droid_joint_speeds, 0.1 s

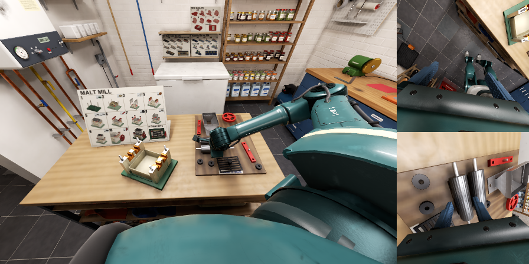R joints 82 66 -116 124 -146 71 16, 420 -329 59, 45 -27 -85, 74 -42 52, 47. L joints 128 70 -93 127 121 -108 62, 298 272 368, 0 0 -100, 0 -100 0, 110. Torso joints 484. Base. Head -32 43. Camera 100 -44 557, 62 -39 -68, -53 -85 0

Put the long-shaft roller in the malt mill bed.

[-0.10, -0.07, -0.01, -0.20, -0.05, -0.14, 0.00, 0.57, 0.00, 0.00, 0.00, 0.00, 0.00, 0.00, 0.00, 0.00, 0.000, 0.000, 0.000, 0.00, 0.00, 0.00]
